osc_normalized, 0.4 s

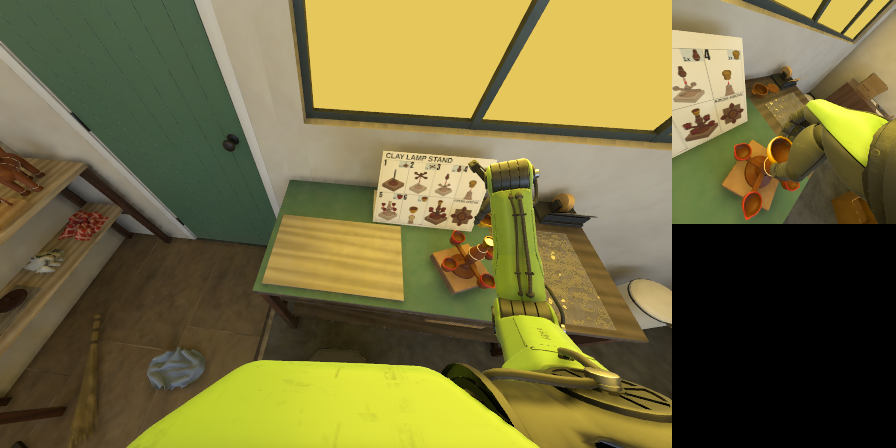R 514 -421 1110, -2 7 -100, 32 -94 -7, 36, tips 15 20 124, 23 71 125, 6 71 125, -10 43 56. Base. Camera 121 1 1638, 56 2 -83, 3 -100 0

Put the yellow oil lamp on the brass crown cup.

[0.004, 0.002, 0.004, 0.000, 0.000, 0.000, 0.55, 0.000, 0.000, 0.000, 0.000, 0.000, 0.000, 0.000, 0.000, 0.000, 0.000, 0.000, 0.000, 0.000, 0.000, -0.118]
